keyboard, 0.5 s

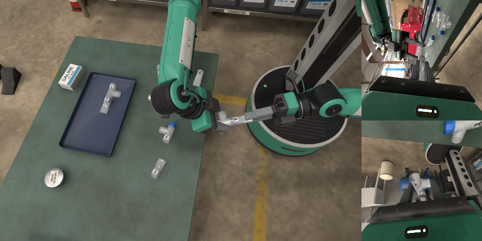R 96 625 291, 66 75 8, -12 0 99, 44. L 170 618 291, -97 20 -14, 20 98 2, 12. Camera 732, -4 91 42, 100 4 0

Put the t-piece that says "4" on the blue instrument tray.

R> x10 L> d1 r1 z29
